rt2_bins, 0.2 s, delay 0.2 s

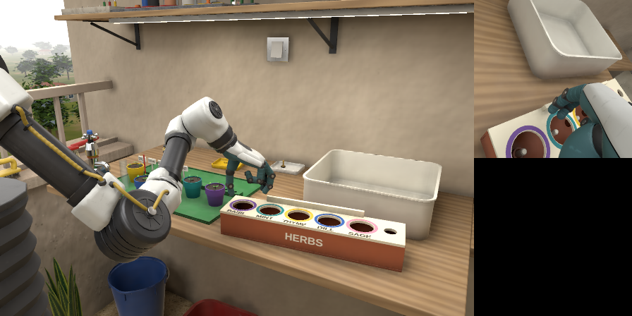R 439 -496 111, 3 1 -100, 52 -86 1, 68, tips 15 5 125, 23 88 126, 7 89 125, -10 40 66, -22 39 60. Base. Camera -395 -735 479, 90 29 -31, 30 -95 -1

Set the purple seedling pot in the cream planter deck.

0 144 150 128 127 129 156 74 128 128 128 128 128 128 128 128 128 128 128 128 128 128 128 128 128 128
